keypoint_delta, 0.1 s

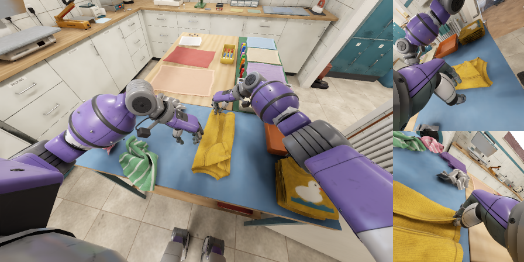R 104 471 470, -8 100 4, -89 -8 44, 0, tips 14 39 126, 21 51 126, 4 50 126, -12 47 122. L -29 401 254, -1 100 0, -99 -1 -14, 32, tips 15 -23 124, 21 -70 125, 4 -70 126, -13 -71 122. Base. Camera 501, 0 80 60, 100 0 0

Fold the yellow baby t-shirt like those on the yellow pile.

R487487505504500497504501498t502521492i498487495m500494497r500500500 L500500500495500499504500501t500500500i500500500m500501500r500500500
